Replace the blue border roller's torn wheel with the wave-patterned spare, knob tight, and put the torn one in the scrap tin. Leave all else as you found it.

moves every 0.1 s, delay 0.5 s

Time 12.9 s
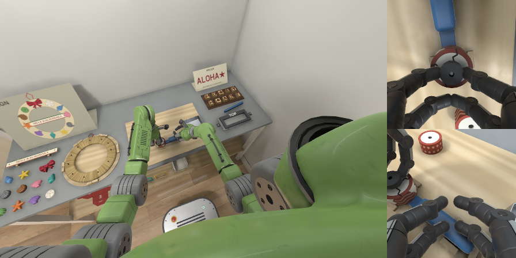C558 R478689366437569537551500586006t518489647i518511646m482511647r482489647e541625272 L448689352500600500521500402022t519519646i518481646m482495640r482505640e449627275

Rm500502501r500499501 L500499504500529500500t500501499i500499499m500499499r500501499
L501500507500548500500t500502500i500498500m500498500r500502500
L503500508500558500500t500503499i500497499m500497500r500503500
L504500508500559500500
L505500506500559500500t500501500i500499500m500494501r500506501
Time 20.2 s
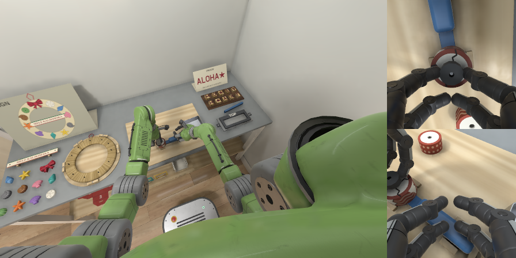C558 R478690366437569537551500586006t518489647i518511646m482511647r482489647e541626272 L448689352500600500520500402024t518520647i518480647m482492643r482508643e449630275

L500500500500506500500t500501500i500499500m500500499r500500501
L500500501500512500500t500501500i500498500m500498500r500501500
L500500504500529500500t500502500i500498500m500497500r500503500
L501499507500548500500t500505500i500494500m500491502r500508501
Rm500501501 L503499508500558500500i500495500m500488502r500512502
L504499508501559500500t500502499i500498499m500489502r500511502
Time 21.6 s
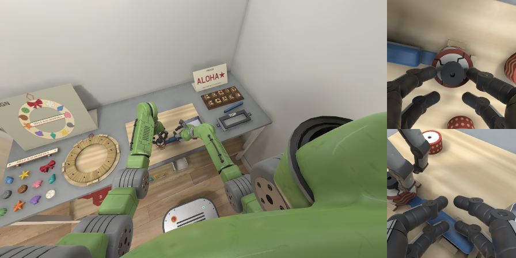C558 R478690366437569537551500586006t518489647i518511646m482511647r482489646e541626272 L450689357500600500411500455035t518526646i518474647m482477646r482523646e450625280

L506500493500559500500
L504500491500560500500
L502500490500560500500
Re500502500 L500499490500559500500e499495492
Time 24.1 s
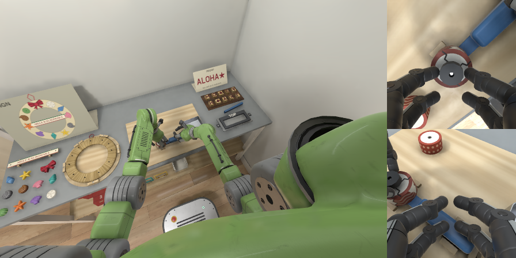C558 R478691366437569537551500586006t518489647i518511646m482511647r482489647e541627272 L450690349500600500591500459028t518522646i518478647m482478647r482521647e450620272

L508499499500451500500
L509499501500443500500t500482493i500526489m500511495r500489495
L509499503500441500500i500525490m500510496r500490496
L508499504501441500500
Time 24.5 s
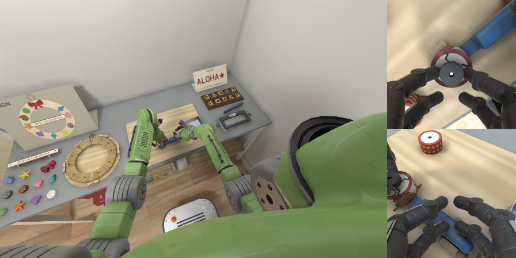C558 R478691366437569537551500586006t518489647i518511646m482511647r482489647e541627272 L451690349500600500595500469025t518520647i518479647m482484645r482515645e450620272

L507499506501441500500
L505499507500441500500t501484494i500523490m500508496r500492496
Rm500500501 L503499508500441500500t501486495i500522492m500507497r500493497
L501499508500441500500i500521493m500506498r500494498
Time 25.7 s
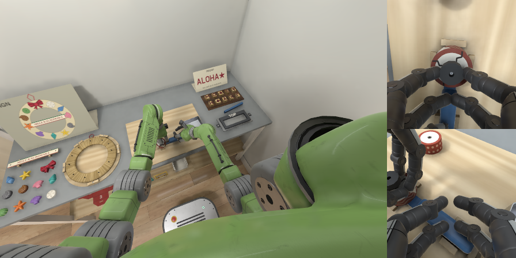C558 R478691366437569537551500586006t518489647i518511646m482511647r482489647e541627272 L456690355500600500448500585023t519519646i518480647m482494642r482506642e452624278

L491499498500441500500t500491497i500513496m500499500
L492500496500441500500i500512496r500501500
L493500494500441500500t500492497i500511496r500501501
L495500492500441500500t500491497i500512496
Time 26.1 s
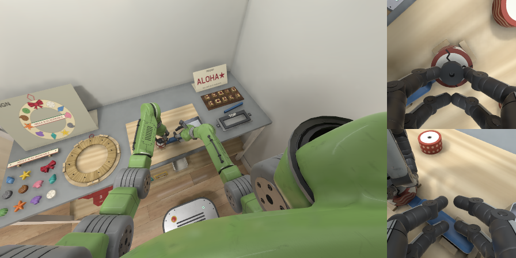C558 R478691366437569537551500586006t518489647i518511646m482511647r482489647e541627272 L453690357500600500401500516024t519520647i518480647m482493643r482507643e451625280

L496500491500441500500t500490497i500513496m500501500r500499500
L498499491500441500500i500514495m500502499r500498499
L499499491500445500500
L500500494500465500500i500513496m500501500
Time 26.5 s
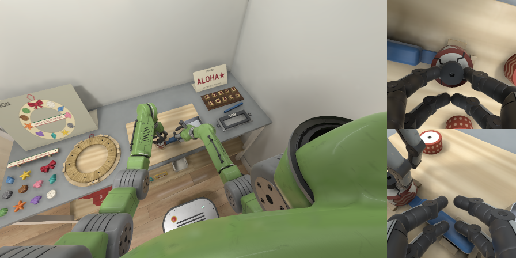C558 R478691366437569537551500586006t518489647i518511646m482511647r482489647e541627272 L449690357500600500424500435024t518520647i518480647m482492643r482508643e450627280

L501500498500487500500t500491497i500512496m500499500r500501500
Lt500492497
L500500499500500500500i500511496m500498500
Lt500494498i500508497
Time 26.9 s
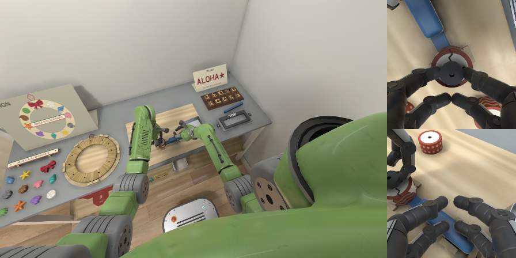C558 R478691366437569537551500586006t518489647i518511646m482511647r482489647e541627272 L448690353500600500500500400024t518520647i518480647m482493643r482508643e449630276

L500500500500501500500t500498499i500503499m500500501
L500500500500503500500t500501500i500500501m500501500
L500499500500505500500t500501500i500499500m500499500r500501500
L500500501500511500500t500502500i500498500r500502500
L500500504500530500500t500502500i500498499m500497500r500503500
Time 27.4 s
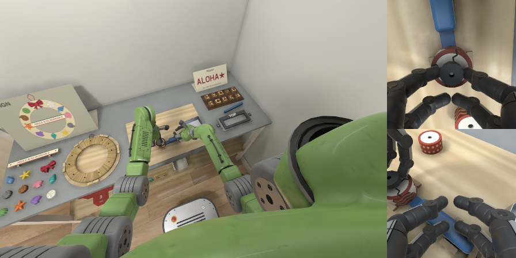C558 R478691366437569537551500586006t518489647i518511646m482511647r482489647e541627272 L448690352500600500521500402024t518520647i518480647m482492643r482508643e449631275

L501500507500548500500t500505500i500495499m500492501r500509501
L502499508500557500500t500503500m500488503r500512503
L504499508500559500500i500498500m500488503r500511503
L506499507500560500500r500508502
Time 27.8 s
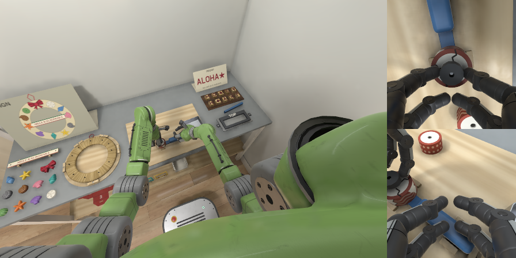C558 R478691366437569537551500586006t518489647i518511646m482511647r482489647e541627272 L448690352500600500515500401028t518522647i518478647m482491643r482509643e449631275

L507500505500560500500t500499500i500501500m500495501r500505501
L508500503500560500500i500501500
L509499501500559500500
L509499499500559500500m500499500
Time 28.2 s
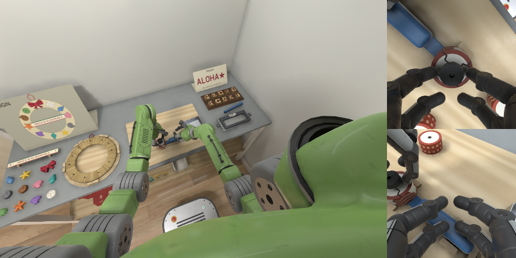C558 R478691366437569537551500586006t518489647i518511646m482511647r482489647e541627272 L448690355500600500448500415036t518526647i518474646m482482645r482518645e449629278

L508500497500559500500
L508500496500560500500
L507500494500560500500
L506499492500560500500
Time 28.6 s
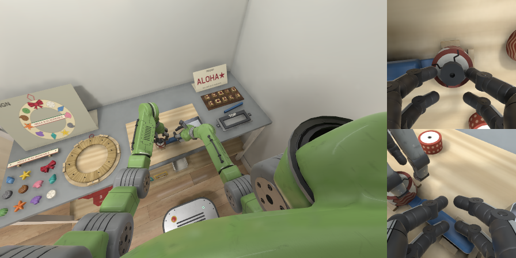C558 R478691366437569537551500586006t518489647i518511646m482511647r482489647e541627272 L452690358500600500401500486035t518525647i518474647m482476646r482524646e450626280

L504499491500559500500
L502500490500559500500
Rm500500501 L500500490500560500500
L498500491499560500500
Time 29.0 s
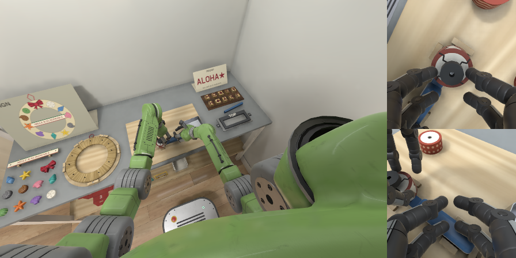C558 R478691366437569537551500586006t518489647i518511646m482511647r482489647e541627272 L455690357500600500425500567034t518525647i518475647m482475646r482524646e452625280

L496500492499559500500
Rr500498501 L495500492500559500500
L493500493500560500500
Rm500501500 L492499495500560500500
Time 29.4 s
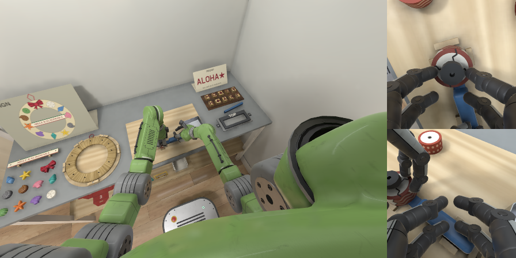C558 R478691366437569537551500586006t518489647i518511646m482511647r482489647e541627272 L457690353500600500503500600034t518525647i518475647m482475646r482524646e452626276

L491499497500559500500
L491500498500559500500
L491500501500556500500
L494500501500536500500
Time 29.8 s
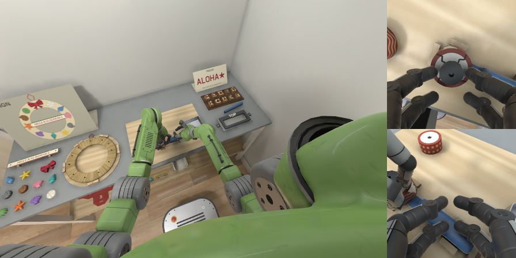C558 R478691366437569537551500586006t518489647i518511646m482510647r482489647e541627272 L455690350500600500579500561034t518525647i518475647m482475646r482524646e452625273

hold
L500499499500502500500
hold
hold
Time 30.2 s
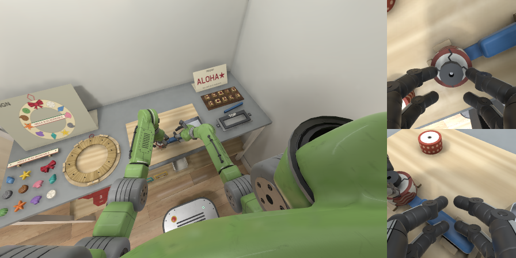C558 R478691366437569537551500586006t518489647i518511646m482511647r482489647e541627272 L451690349500600500598500480034t518525647i518475647m482475646r482524646e451623271

L501500499500499500500t500496500i500503500m500502500r500498500
L501500499500498500500t500494500i500505500m500505500r500496500
L501500499500496500500i500505500r500496500
L500500499500495500500t500495500i500505500m500505500r500496500
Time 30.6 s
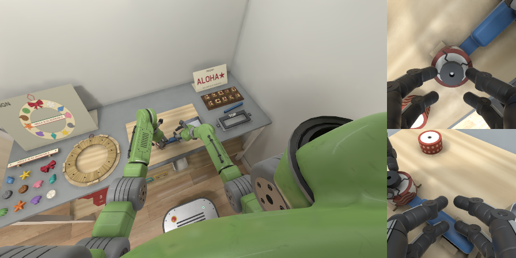C558 R478691366437569537551500586006t518489647i518511646m482511647r482489647e541627272 L450690349500600500591500459034t518525647i518475647m482475646r482524646e450622272

L501500499500491500500t500499499i500500499m500504500r500496500
L502500499500485500500t500493497i500509497m500507498r500493498
L505500499500468500500t500486494i500518493m500515494r500485494
L507499500500451500500t501481492i500526490m500521490r500479490
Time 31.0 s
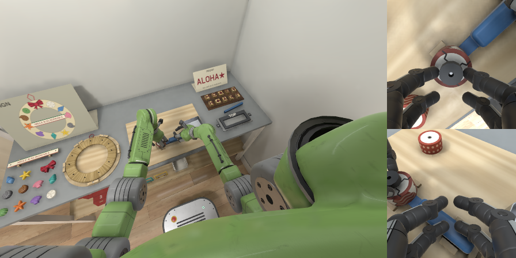C558 R478691366437569537551500586006t518489647i518511646m482511647r482489647e541627272 L451690349500600500592500461027t518521647i518477647m482478646r482522646e450622272

L508499501500443500500i500525490r500483492
L508499503500441500500t501481493i500525490m500510496r500490496
L508499504500441500500
L506499506500441500500t500482493i500524491m500508497r500492497
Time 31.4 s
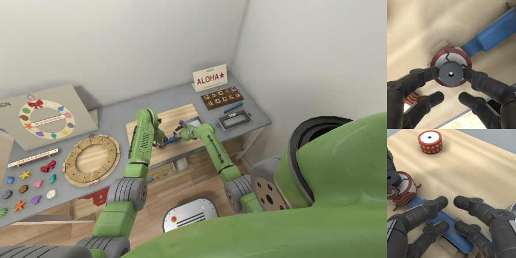C558 R478691366437569537551500586006t518489647i518511646m482511647r482489647e541627272 L451690349500600500598500479025t518520646i518479646m482484646r482516645e450623272

L504499507500441500500
L503499507501441500500t500485494i500521492m500505498r500495498
L501499508501441500500t500486495i500519493m500503499r500497499
L499499508500441500500t500487495i500517494m500502499r500499499
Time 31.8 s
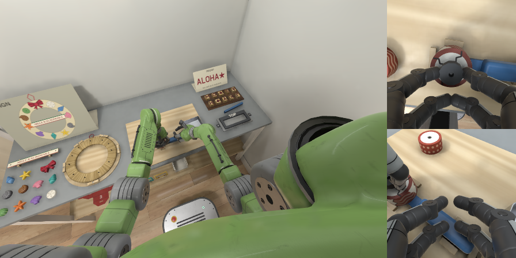C558 R478691366437569537551500586006t518489647i518511646m482511647r482489647e541627272 L455690349500600500582500558023t519519646i518480646m482494641r482506641e451625272

L497499508500441500500t500488496i500516495m500501500r500499500
L496499507500441500500t500489496i500515495m500499500r500500501
L494499506500441500500i501514495
L493499504500441500500t500490497i501513496r500501500
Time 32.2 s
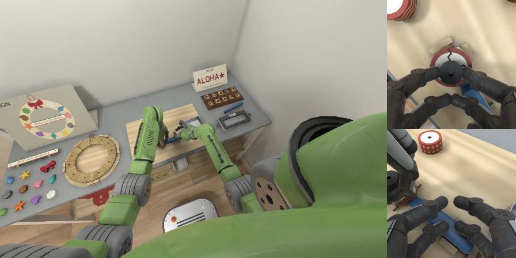C558 R478691366437569537551500586006t518489647i518511646m482511647r482489647e541627272 L457690353500600500509500600023t519519647i518479646m482494642r482506642e452626275

L492500503500441500500i501513496m500499500
L492500501500441500500i501512496
L491499499500441500500i501512496r500501500
L492499497500442500500m500499501
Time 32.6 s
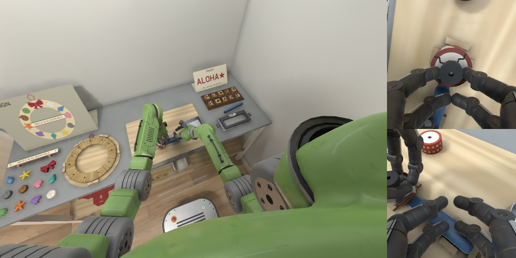C558 R478691366437569537551500586006t518489647i518511646m482511647r482489647e541627272 L455690356500600500430500572024t518519647i518479647m482493643r482508643e452626279

L493500496500442500500i501512496
L494500494500441500500
L495499492500441500500
L496499491500441500500i501511497
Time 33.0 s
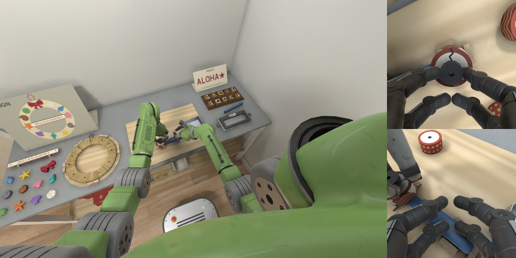C558 R478691366437569537551500586006t518489647i518511646m482511647r482489647e541627272 L452690358500600500400500493024t518520647i518479646m482492643r482508643e451627281

L498500491500441500500
L500500492500445500500
L501500495500465500500t500491497i501511497m500499500r500501501
L501500498500486500500i501510497r500502501
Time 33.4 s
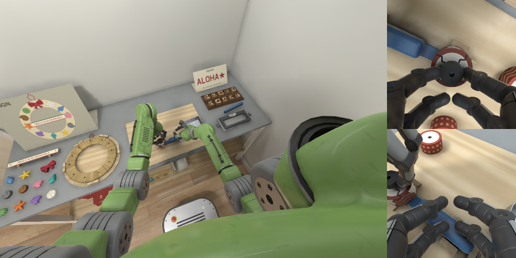C558 R478691366437569537551500586006t518489647i518511646m482511647r482489647e541627272 L449690356500600500440500420024t518520647i518480646m482491643r482509643e450628279

Li501510497
Li501510497m500499500
Lt500493498i501508498
L500499500500502500500t500498499i500503499
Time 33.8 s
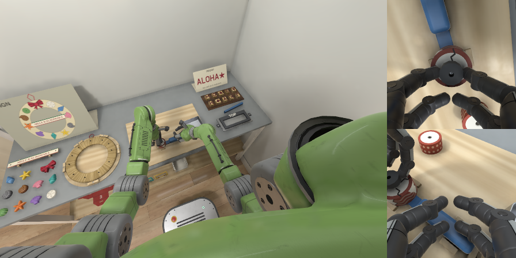C558 R478691366437569537551500586006t518489647i518511646m482511647r482489647e541627272 L448690352500600500515500401024t518519647i518479647m482491643r482509643e449631276

L500499500500503500500t500501500i500499500
L500500500500505500500t500501500i500499500m500499500r500501500
L500500501500511500500t500502500i500498500m500498500r500502500
L500500504500530500500t500502500i500498500m500497500r500503500
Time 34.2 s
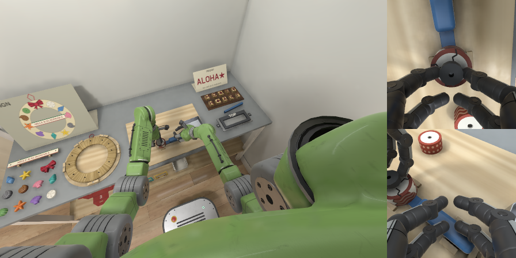C558 R478691366437569537551500586006t518489647i518511646m482511647r482489647e541628272 L448690352500600500521500402024t518519647i518479647m482490643r482511644e449632275

L501500507500548500500t500505500i500495500m500492501r500508501
L503500508500557500500i500496500m500490502r500510502
L504499508500559500500t500502499i500499499m500490502r500510502
L505499507501559500500i500501500m500493502r500507502
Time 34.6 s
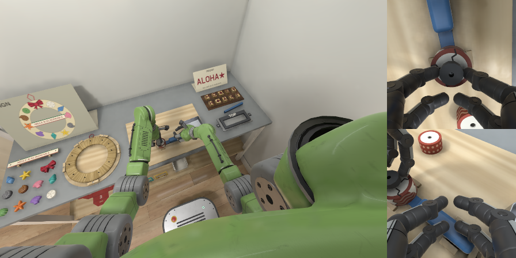C558 R478691366437569537551500586006t518489647i518511646m482511647r482489647e541627272 L448690352500600500515500401028t518521647i518477647m482489643r482511644e449631275

L507499505501559500500
L508500502500559500500i500501500m500497501r500502501
L509500501500559500500
L509500499500559500500r500501500
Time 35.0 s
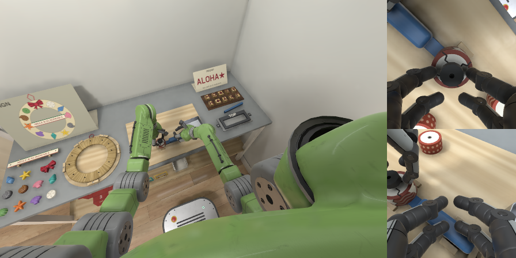C558 R478691366437569537551500586006t518489647i518511646m482511647r482489647e541627272 L449690355500600499448499414036t518526647i518473647m482481645r482519645e449629278

L509499498500559500500
L508499496500559500500
L507500494500559500500
L506500492500559500500
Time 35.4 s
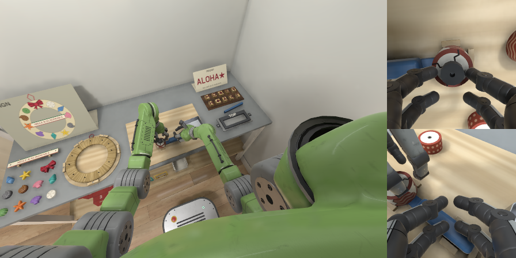C558 R478691366437569537551500586006t518489647i518511646m482511647r482489647e541627272 L452690358500600500401500484035t518525646i518475647m482476646r482524647e450627280

L504500491500558500500
L502500491500558500500
L500500490500559500500
L498499491500559500500
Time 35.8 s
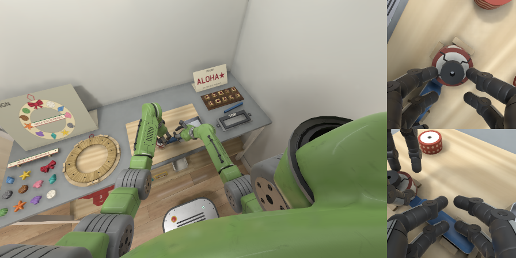C558 R478691366437569537551500586006t518489647i518511646m482511647r482489647e541627272 L455690356500600500424500565034t518525646i518475647m482475647r482525646e452626280

Rm500500501 L496499491500559500500
Re500502500 L495500492500559500500e498494493
L494500493500559500500
L492500495500559500500
